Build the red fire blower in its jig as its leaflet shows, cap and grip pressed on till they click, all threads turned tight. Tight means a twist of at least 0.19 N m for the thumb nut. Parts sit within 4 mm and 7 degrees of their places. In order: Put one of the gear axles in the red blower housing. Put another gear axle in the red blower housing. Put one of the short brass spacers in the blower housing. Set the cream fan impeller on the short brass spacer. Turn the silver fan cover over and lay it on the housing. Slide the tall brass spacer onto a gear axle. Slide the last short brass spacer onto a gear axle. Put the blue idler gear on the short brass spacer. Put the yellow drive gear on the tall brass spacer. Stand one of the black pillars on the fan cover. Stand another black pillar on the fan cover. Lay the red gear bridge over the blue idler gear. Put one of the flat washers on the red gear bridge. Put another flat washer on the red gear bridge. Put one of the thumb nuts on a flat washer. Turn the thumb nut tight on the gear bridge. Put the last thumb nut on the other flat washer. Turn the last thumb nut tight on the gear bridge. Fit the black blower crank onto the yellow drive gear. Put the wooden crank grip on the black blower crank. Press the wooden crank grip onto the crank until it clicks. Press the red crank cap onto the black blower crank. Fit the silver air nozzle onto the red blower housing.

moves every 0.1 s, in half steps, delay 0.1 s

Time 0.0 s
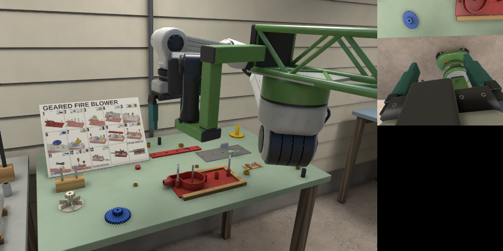C520 R491578451500600500581500558094e561535492

hold
R500496500
R500488500e500488500
R500476500e500476500
R501464498e500464500
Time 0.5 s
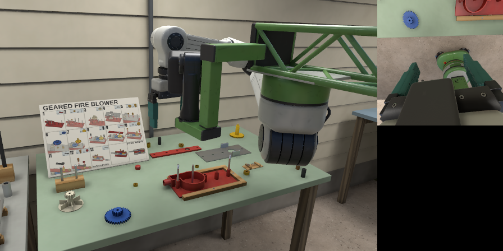C520 R491575451500600500581500558094e561532492

R501454498e500458500
R500446500e500452497
R500452500e498456499
R500456500e500458500
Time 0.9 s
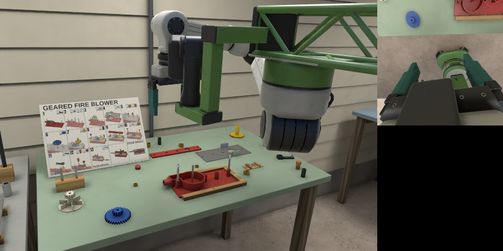C520 R491565451500600500581500558094e561523492

R500458500e500458500
R500460500e500458500
R500458500e500458500
R500456500e500458500
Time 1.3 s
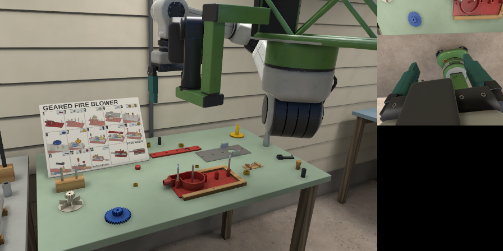C520 R491556451500600500581500558094e561514492

R500458500e500460500
R501460498e500460500
R501462498e500460500
R500458500e500458500
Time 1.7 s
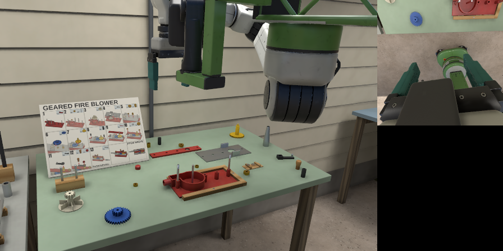C520 R491548451500600500581500558094e561506492

R500458500e500458500
R500458500e500460500
R500460500e500462500
R500462500e500462500
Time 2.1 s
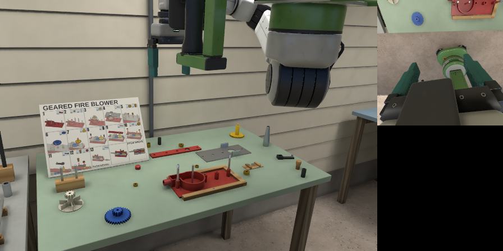C520 R491539451500600500581500558094e561497492

R501462498e500462500
R501468498e499464502
R500478500e500472503
hold
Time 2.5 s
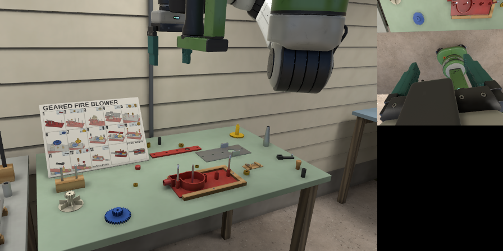C520 R491532451500600500581500558094e561490492

hold
hold
hold
hold
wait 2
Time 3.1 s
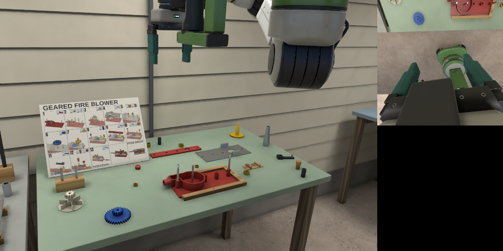C520 R491532451500600500581500558094e561489492

R501500496497500500500
R500500493494502501500
R501502488492502501500e504502501
R502502481489502502500e509502502
R504502475484504501500e512502501
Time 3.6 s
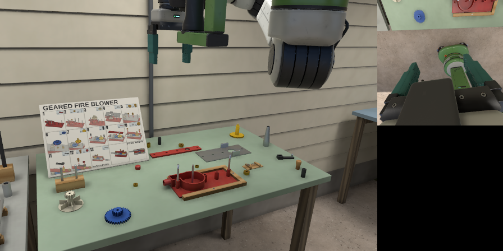C520 R491533450499600495582503557094e562490492

R502502471480506503500e513508502
R501500466476508505500e516510502
R500498460472510504500e518514503
R500494457468512503500e518516503
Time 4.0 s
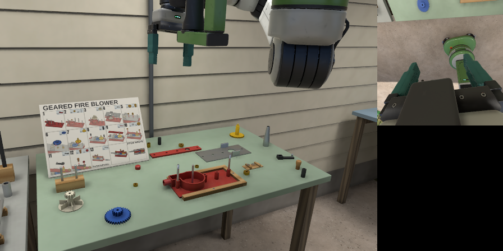C520 R491533443497598481584513552094e565492493

R500490454465514503500e522516504
R498484453462516504500e525518504
R495476451458520503500e528520503
R491470453453524502500e529522502
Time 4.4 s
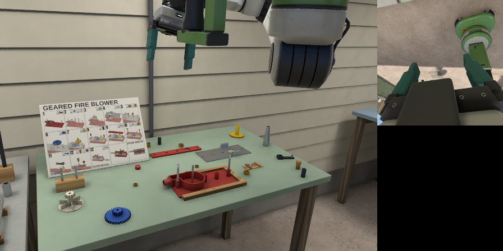C520 R491531433491590457589527537094e570496494

R487462455452526501500e533520503
R482454461447530500500e534524501
R477446467444534500500e537528501
R472438481441538498500e538530499
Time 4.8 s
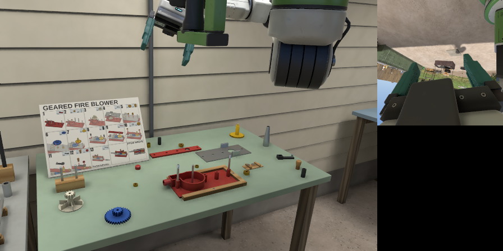C520 R488522424479569430593535507094e577500494

R466432495439540494500e538530499
R462432511438544493500e541530496
R457432530434548490500e545532494
R454436550432552486500e546536492
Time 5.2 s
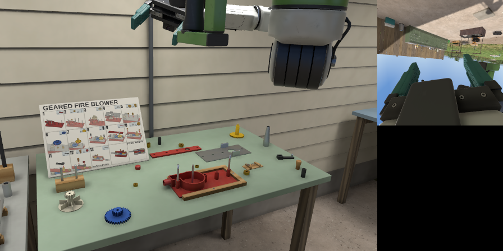C520 R480508424458536417590524464094e586506493

R451446571431554482500e549538492
R453458588426554479500e544536488
R458470591422550471500e543534490
R468474566416534459500e524528495
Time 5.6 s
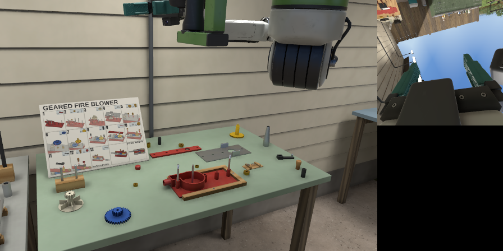C520 R470498440430503429570483430094e595513491

R478470519414512452500e503516502
R485466483414496452500
R488468466416486451500
R489470462419482448500
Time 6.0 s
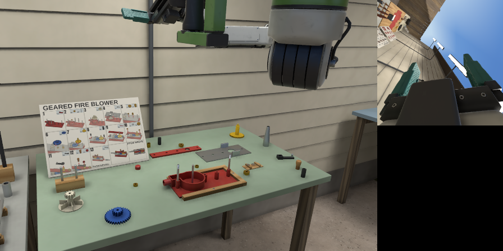C520 R465491442424487437545419463094e593515492

R490474460420480447500e471500508
R489482464421480442500e477506510
R484500478420484437500
R473526502422494428500
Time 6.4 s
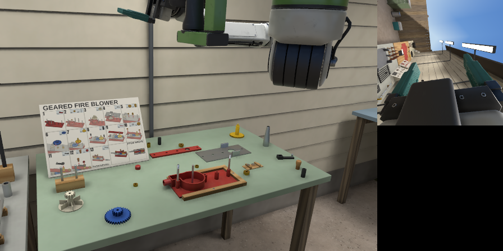C520 R463488436425482436506402521094e588515494

R465562529425506417500
R465590549427516411500
R473608555427522411500
R485618556425528413500
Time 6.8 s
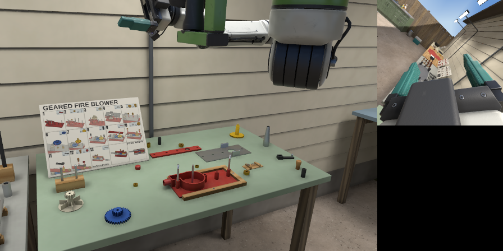C520 R456502442415497447462433564094e590509493

R499624554424532412500e520476490
R514628551424536415500e520464487
R529630547426542416500
R544630544427546417500e518470486
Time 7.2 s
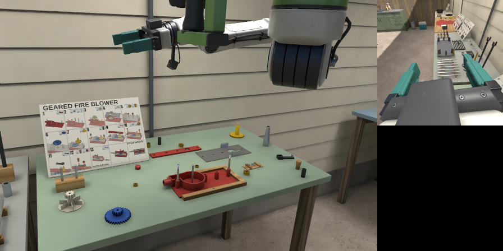C520 R457529454412527462461505592094e594505490

R564634548425554420500e525480484
R579632571428560435500e555522481
R581612589442556461500e575574477
R572592587456548482500e576600470
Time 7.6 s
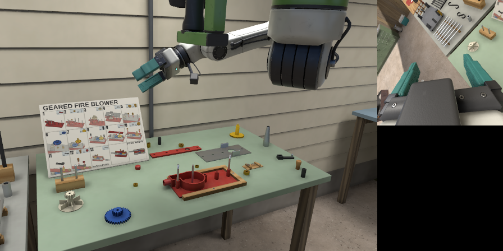C520 R471556467420554473514560579094e604510486

R564582574463542492500e573604463
R563582563465538493500e567604455
R562580550465534493500e563604447
R559582538465534496500e549604442
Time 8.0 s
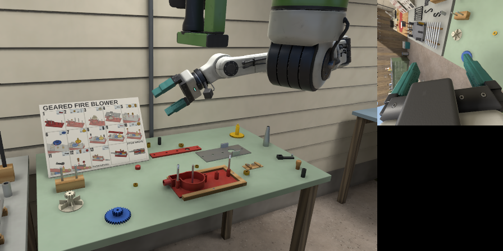C520 R485574482417553483539577551094e619532477

R553578526467532497500e546598437
R551578519468528496500e537592435
R566582522480522487500e528576436
R587580534502508471500e528536451
